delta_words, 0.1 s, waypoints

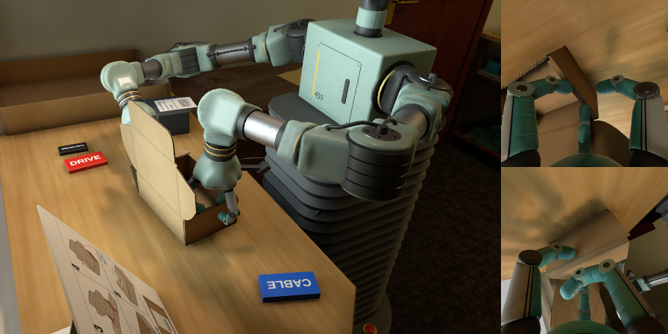R -194 575 883, 49 62 -62, 72 -68 -11, 50, tips 0 -25 139, -17 -11 95, -47 27 146. L -39 570 687, -5 100 6, 62 8 -78, 39, tips 0 28 132, 24 -14 132, -24 -14 133. Base. Camera 1482, 4 55 83, 100 -6 0

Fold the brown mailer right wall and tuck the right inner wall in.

R right 13 up 7 near 18 tipaway 4 tipleft 3 close 1t500500497i500500501m500500500 L right 2 down 12 near 1 tipnear 1 cw 1 tipright 1 open 13i512493508m494499503 B500500500
